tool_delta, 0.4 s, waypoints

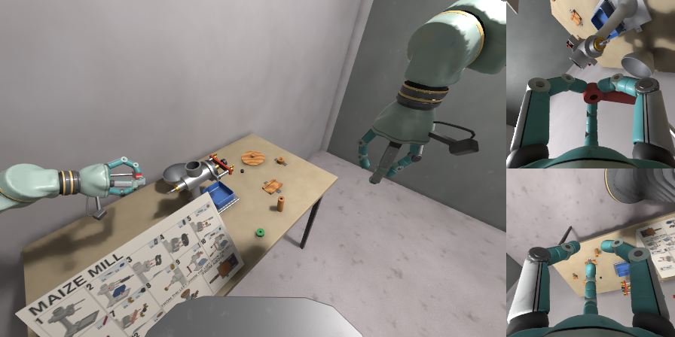R 271 269 311, 0 100 0, -100 0 8, 38, tips 0 -27 146, 24 13 147, -24 14 146. L -344 402 427, 62 48 62, -50 85 -17, 20, tips 0 19 132, 14 -6 131, -19 -8 132. Base. Camera 1467, 0 65 76, 100 0 0

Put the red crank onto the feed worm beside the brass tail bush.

R500500500500500500499t500500500i500500500m500500500 L508520513515499463485t500487490i491502496m520510483 B500500500
